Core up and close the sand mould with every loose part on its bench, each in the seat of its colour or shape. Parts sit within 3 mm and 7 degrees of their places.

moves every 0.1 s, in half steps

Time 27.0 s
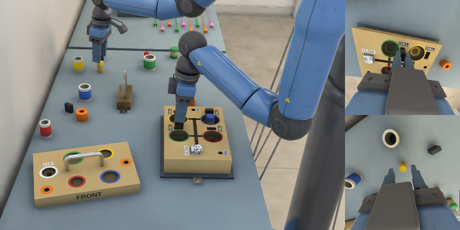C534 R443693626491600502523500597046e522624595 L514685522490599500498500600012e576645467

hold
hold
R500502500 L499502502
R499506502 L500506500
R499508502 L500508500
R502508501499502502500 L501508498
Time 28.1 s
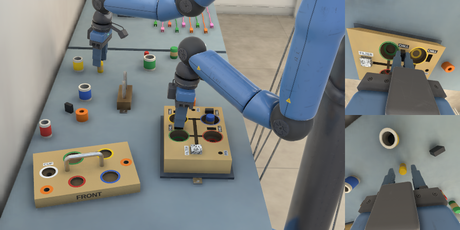C534 R443697626490599502524500597046e521624595 L514690521490599500498500600012e576645467

R500508500 L500510500
R500506500500500500460 L500510500
R500502500500500500460 L502508501
R500500500500500500460 L502506501500500500510
L500504500500500500509
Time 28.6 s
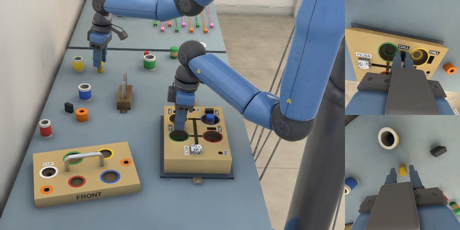C534 R443698626490599502524500597030e521624596 L514692521490599500498500600012e577645466

R500500500500500500463
hold
L500500500
hold
hold
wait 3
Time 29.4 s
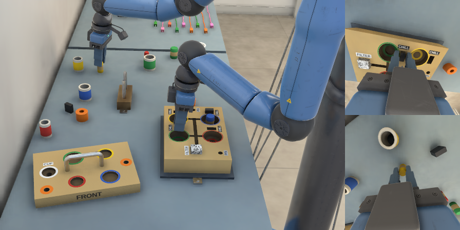C534 R443698626490599502524500597021e521623596 L514692521490599500498500600021e577645466

R505480494500498500500 L496484498500502500500
R513460486 L492470494499502502500
R525450468500496500500 L479466482500504504500
R537444451500492500500 L464468469499506506500
R551442435501488498500 L447474452500508509500
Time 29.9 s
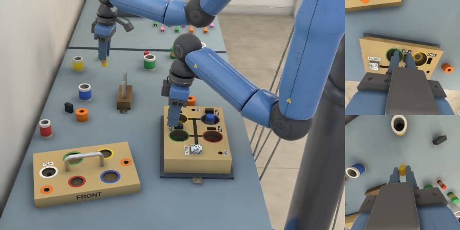C534 R449686618489599502519500598021e529630591 L508685516486599500502500600021e576645467

R558446425501488498500 L434480442501510513500
R559448421500488500500 L427486439501512513500
R560450419498486499500 L426490441501512513500
R562454420499486497500 L431492443501512513500
R561460422499488497500 L440494449501510513500
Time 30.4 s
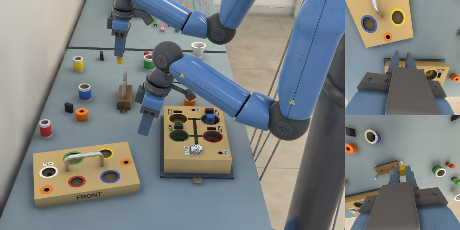C534 R466672596489599501507499600021e544639580 L488681500475597504513499599021e574645467

R559474421498488499500 L454496462500508511500
R560488419498486499500 L471498476499504506500
R560502419501486498500 L485498489
R559514421500488500500
R561518422498488499500 L500500500
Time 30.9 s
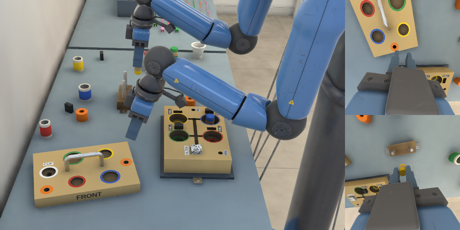C534 R482671574489599500495499600021e560644574 L482681495471596505516500599021e572645467

R561516422498486499500
R559514421498486499500
R560514419498488499500
R560514419498488499500
R559516421498488499500
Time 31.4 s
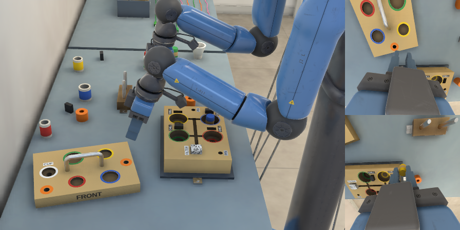C534 R499675552490599499482500598021e576645573 L482681495471596504516500599021e572645467

R559516421500488500500
R558516423500486500500
R549520434498488499500
R539522447498492499500
R524524465498494499500
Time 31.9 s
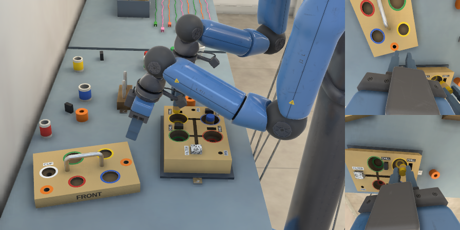C534 R513681535490599498473499596021e583645578 L482681495471596504516500599021e572645467

R513526482
R505530494
R501530498
R500516500
R500504500
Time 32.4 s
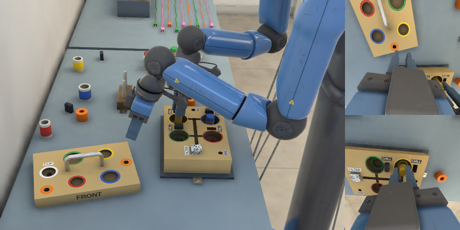C534 R514687533490599497472500596021e584645579 L482681495471596504516500599021e572645467

hold
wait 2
R500504500
R500508500501500498500
R499510502
R499510502
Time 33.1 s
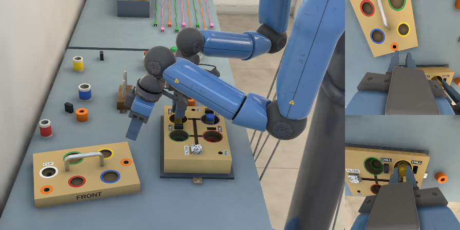C534 R513689533491600497472500596021e584645579 L482681495471596504516500599021e572645467

R500510500
R501510498
R502510501
R502510501
hold
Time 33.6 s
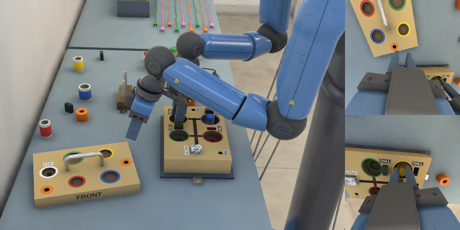C534 R514692533491600497472500596021e585645579 L482681495471596504516500599021e572645467

R500502500500500500510
hold
hold
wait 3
R500498500
hold
